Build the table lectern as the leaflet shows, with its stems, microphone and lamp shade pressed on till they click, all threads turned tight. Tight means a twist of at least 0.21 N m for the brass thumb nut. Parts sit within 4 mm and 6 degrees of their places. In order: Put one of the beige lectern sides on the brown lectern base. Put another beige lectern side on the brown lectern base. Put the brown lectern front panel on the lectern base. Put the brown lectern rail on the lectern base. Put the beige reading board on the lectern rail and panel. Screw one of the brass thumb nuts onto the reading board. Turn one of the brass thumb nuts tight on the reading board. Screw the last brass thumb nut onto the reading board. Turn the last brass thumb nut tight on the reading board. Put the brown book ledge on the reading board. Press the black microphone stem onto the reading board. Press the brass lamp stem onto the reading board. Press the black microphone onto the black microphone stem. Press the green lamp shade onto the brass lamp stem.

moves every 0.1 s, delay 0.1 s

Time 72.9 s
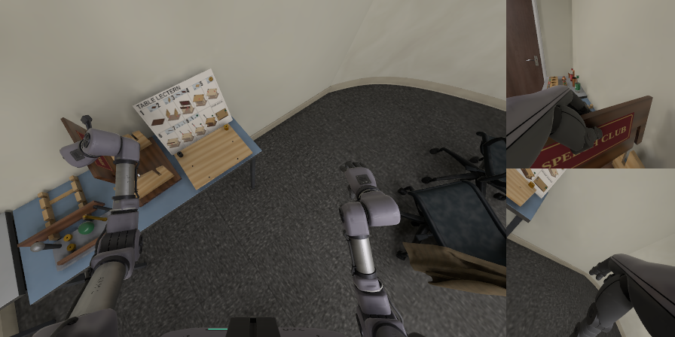C567 R592657299532593520487483598096t515488623i526605624m505606625r484606622l460602603e583647192 L341639326456575549583514554004t521464623i521443626m505446626r489450620l471449608e404633242 E500567

hold
L498499503496502504500
L497499505492503506500
L498500505494503504500
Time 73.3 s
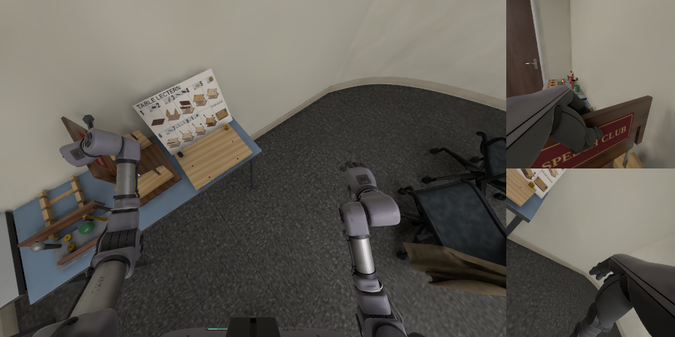C567 R592657299532593520487483598096t515488623i526605624m505606625r484606622l460602603e583647192 L340639327453576546583521552004t521464623i521443626m505446626r489450620l471449608e405633243 E500567

hold
hold
hold
L500504499
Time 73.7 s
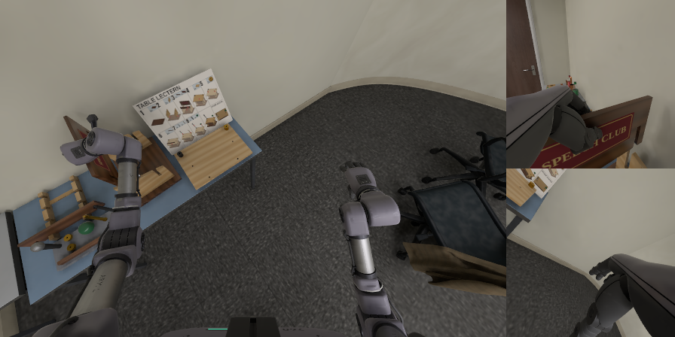C567 R592657299532593520487483598096t515488623i526605624m505606625r484606622l460602603e583647192 L340639328453576545584522550004t521464623i521443626m505446626r489450620l471449608e405633244 E500567

L500508498
L501510498
L501508500
L500508501t503458474r500503499
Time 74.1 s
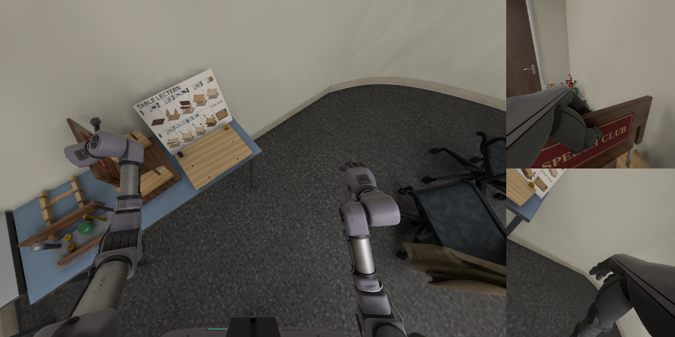C567 R592657299532593520487483598096t515488623i526605624m505606625r484606622l460602603e583647192 L340643327453576545584522550004t521464623i521443626m505446626r489450620l471449608e406634243 E500567

L499509500
L500514500
L500518500
L500524500
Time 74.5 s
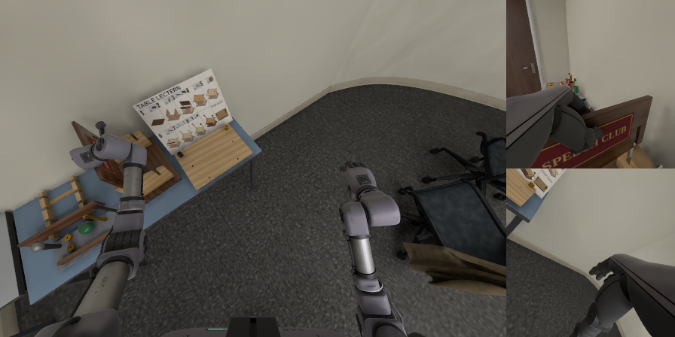C567 R592657299532593520487483598096t515488623i526605624m505606625r484606622l460602603e583647192 L340648327453576545584522550004t521463623i521443626m505446626r489449621l471449608e407635242 E500567

L500527500
L500528500
L500525500
L500518500
